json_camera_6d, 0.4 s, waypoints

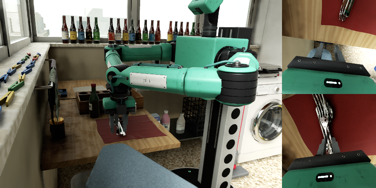R -98 135 1017, -8 96 27, 96 1 27, 20. L -85 130 821, -5 94 33, 94 -6 32, 37. Camera 450, 3 -96 -28
{"right": {"position": [-0.098, 0.135, 1.017], "rotation": [-0.260, -0.282, 0.923, 0.962, 0.005, 0.273], "gripper": 0.020}, "left": {"position": [-0.085, 0.130, 0.821], "rotation": [-0.326, -0.328, 0.887, 0.944, -0.062, 0.324], "gripper": 0.037}}

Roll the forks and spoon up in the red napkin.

{"right": {"position": [-0.108, 0.100, 1.015], "rotation": [-0.269, -0.283, 0.920, 0.960, -0.002, 0.280], "gripper": 0.032}, "left": {"position": [-0.085, 0.130, 0.821], "rotation": [-0.326, -0.327, 0.887, 0.944, -0.062, 0.324], "gripper": 0.037}}
